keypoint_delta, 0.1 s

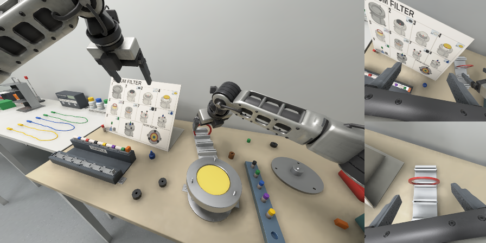R 108 288 441, -7 82 56, 96 -10 26, 105. L -161 90 409, 6 82 57, 99 2 -14, 97. Base. Head 19 32. Camera 405, 0 52 85, 100 0 0

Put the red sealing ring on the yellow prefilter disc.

R496506512501486524510510479 L500500500500500500500500500 B500500500
